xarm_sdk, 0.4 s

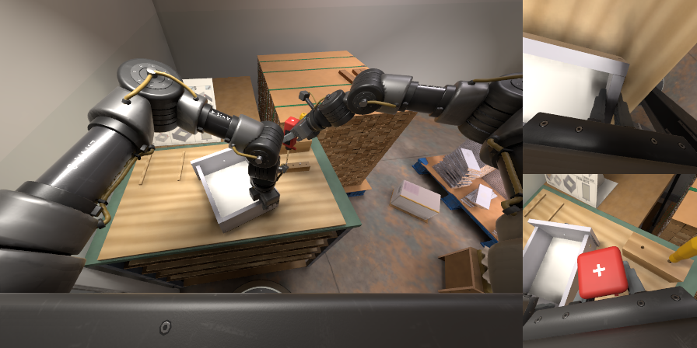R 640 -100 1088, 39 51 -76, 80 -60 0, 42. L 424 -8 957, 0 0 -100, -88 -47 0, 15. Base. Head 0 52. Camera 126 0 1513, 61 0 -79, 0 -100 0
right.set_servo_cartesian([640.0, -100.5, 1087.7, -180.0, -40.1, 52.9])
right.set_gripper_position(323)
left.set_servo_cartesian([424.5, -8.4, 956.8, -179.8, -0.1, -61.7])
left.set_gripper_position(113)
base.move(0.0, 0.0, 0.0)
head.move(0.0, 52.1)

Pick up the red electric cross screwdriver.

right.set_servo_cartesian([639.9, -100.3, 1084.2, -180.0, -40.2, 52.9])
right.set_gripper_position(246)
left.set_servo_cartesian([424.0, -8.3, 956.9, -179.7, -0.1, -61.7])
left.set_gripper_position(0)
